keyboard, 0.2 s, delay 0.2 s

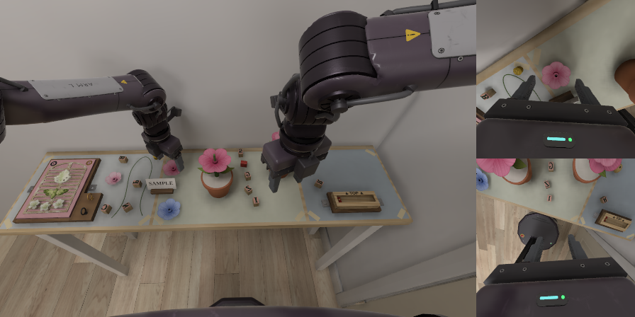R 101 399 251, 0 100 0, 92 0 40, 50. L -223 582 442, 1 100 0, 84 0 -54, 81. Base. Camera 630, 0 79 61, 100 0 0

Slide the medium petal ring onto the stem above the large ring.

L> f12
